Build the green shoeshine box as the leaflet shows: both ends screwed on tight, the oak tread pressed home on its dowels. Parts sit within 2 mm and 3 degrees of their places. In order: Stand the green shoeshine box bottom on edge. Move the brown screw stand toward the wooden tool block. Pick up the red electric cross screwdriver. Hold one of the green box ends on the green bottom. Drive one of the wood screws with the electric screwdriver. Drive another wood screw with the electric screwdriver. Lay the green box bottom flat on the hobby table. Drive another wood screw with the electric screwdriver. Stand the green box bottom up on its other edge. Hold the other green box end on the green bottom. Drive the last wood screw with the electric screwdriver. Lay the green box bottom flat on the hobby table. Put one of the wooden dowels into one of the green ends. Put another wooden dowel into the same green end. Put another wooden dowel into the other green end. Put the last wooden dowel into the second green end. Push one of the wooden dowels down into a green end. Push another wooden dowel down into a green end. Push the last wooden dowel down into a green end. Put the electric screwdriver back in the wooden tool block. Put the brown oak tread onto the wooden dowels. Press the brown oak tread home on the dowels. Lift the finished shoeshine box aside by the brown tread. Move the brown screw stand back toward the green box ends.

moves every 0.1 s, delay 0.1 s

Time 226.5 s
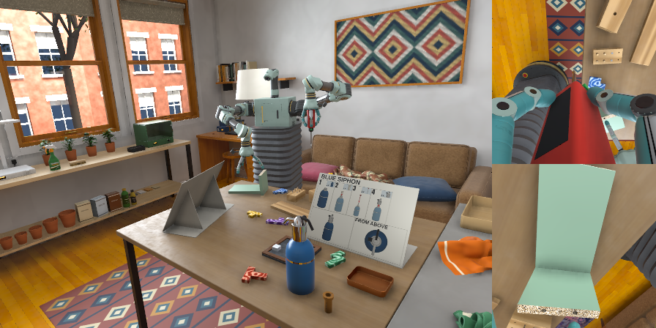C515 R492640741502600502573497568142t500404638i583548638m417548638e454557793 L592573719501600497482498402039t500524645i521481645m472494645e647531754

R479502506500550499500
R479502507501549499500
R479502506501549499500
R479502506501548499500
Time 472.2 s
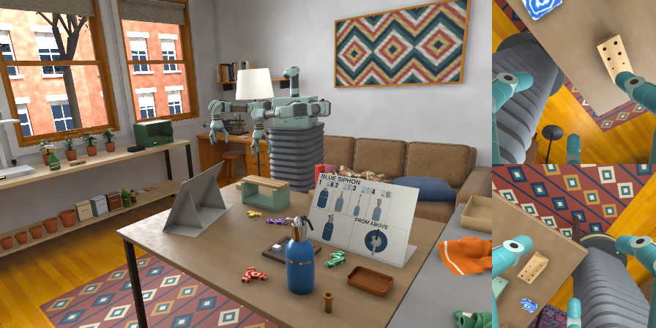C515 R445603795499600498562502579100t500442647i551529646m449529646e445551863 L516617751500600500427500432100t500558646i550471647m450471646e572552710

hold
hold
hold
hold
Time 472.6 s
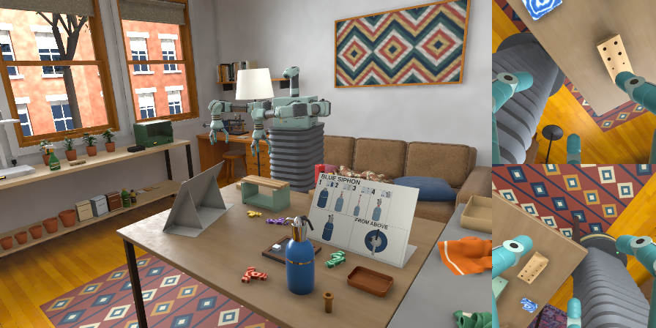C515 R445603795499600498562502579100t500442647i551529646m449529646e445551863 L516617751500600500427500432100t500558646i550471647m450471646e572552710

hold
hold
hold
hold
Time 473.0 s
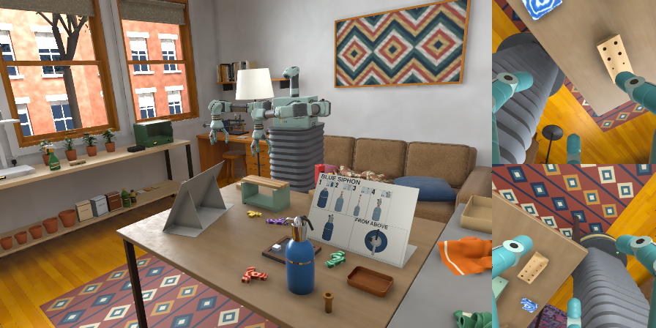C515 R445603795499600498562502579100t500442647i551529646m449529646e445551863 L516617751500600500427500432100t500558646i550471647m450471646e572552710

done
